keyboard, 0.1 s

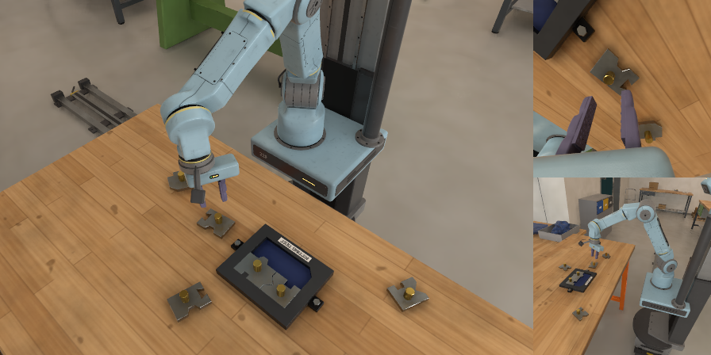R -135 635 551, 6 99 -15, -93 0 -36, 34. Base. Camera 714, -1 72 70, 100 1 0

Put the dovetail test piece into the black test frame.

> a13 f1 w17 i1 q1 j1
